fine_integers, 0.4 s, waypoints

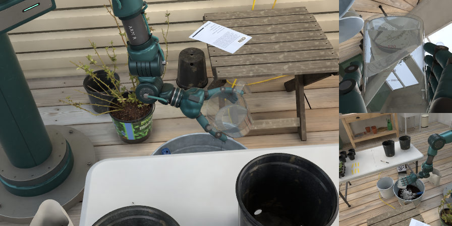R 658 381 469, 84 47 -28, -26 79 55, 111, tips 0 -71 146, 35 53 146, 12 57 147, -12 59 147, -35 67 148. Camera 1108 -307 1270, -51 50 -70, 74 68 -5
65835,38061,46878,934,19289,7677,11109,0,-7106,14559,3455,5340,14644,1151,5741,14669,-1151,5904,14687,-3455,6676,14833

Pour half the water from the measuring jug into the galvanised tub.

63468,39334,41347,2389,18870,9001,9601,0,-4700,15114,3455,3970,14667,1151,4183,14752,-1152,4266,14788,-3454,6597,14857
